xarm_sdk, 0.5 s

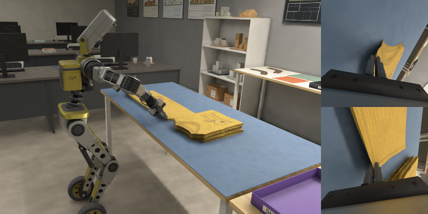R 458 -305 26, 67 3 -74, 74 4 67, 4. L 424 324 27, 67 3 -74, 74 4 67, 5. Base. Camera -315 -1735 646, 43 84 -32, 89 -45 3
right.set_servo_cartesian([458.0, -305.2, 26.5, 138.1, 0.2, 92.9])
right.set_gripper_position(30)
left.set_servo_cartesian([424.3, 323.7, 26.6, 137.9, 0.1, 92.7])
left.set_gripper_position(40)
base.move(0.0, 0.0, 0.0)

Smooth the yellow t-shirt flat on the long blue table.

right.set_servo_cartesian([467.5, -305.1, 34.9, 138.0, 0.0, 92.9])
right.set_gripper_position(305)
left.set_servo_cartesian([433.0, 323.7, 34.9, 138.0, 0.1, 92.7])
left.set_gripper_position(279)
